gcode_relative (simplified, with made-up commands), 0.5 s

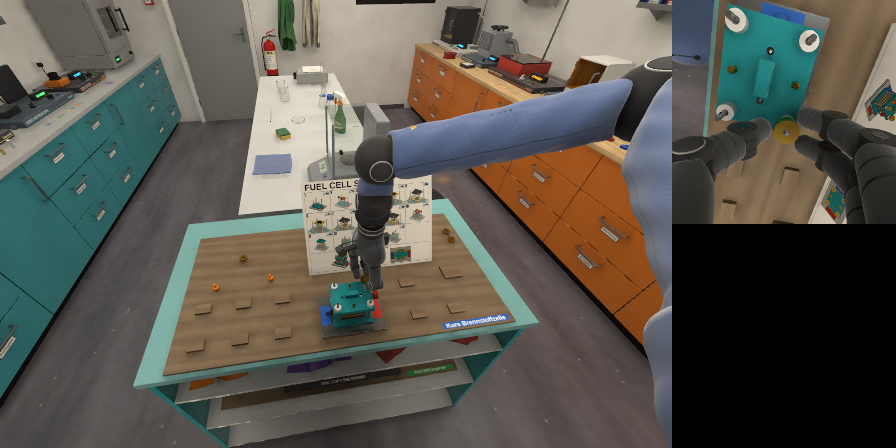R 605 -118 135, 1 0 -100, 96 26 1, 24, tips 0 -24 177, 15 22 178, -15 22 178. Base. Head -4 42. Camera 141 -11 760, 74 -4 -67, -6 -100 0

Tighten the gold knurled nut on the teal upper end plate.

G91 G1 X0.1 Y-1.2 Z6.9 A-0.3 B0.2 C22.8 S23.7
